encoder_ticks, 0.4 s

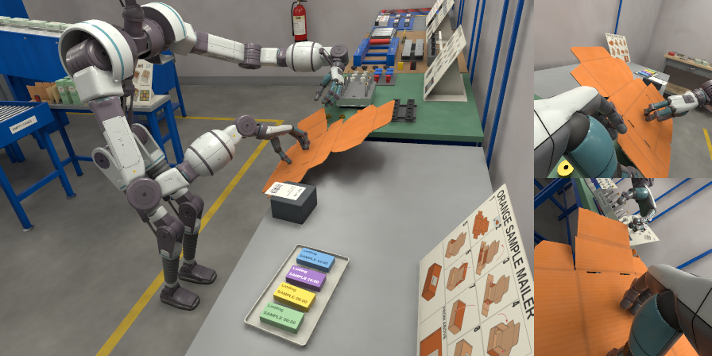R joints 39 19 -48 113 1 -52 0, 643 105 826, 54 0 -84, 53 77 35, 69, tips 22 13 153, 30 102 154, 6 102 154. L joints 65 53 -37 65 120 -90 -34, 681 409 945, -49 -51 -71, -67 74 -6, 56, tips 21 -20 153, 30 -96 154, 5 -96 154. Torso joints 490. Base. Camera 1089 -1250 1565, -34 79 -51, 93 34 -10
2494,2259,1504,3334,2061,1455,2044,69,22,13,153,30,102,154,6,102,154,2788,2653,1627,2790,3408,1026,1665,56,21,-20,153,30,-96,154,5,-96,154,490,0,0,2048

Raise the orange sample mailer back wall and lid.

2408,2248,1523,3311,1862,1636,2058,67,23,15,154,30,102,154,6,103,155,2906,2558,1530,2663,3275,1028,1910,56,21,-20,153,30,-96,154,5,-96,154,491,0,0,2048
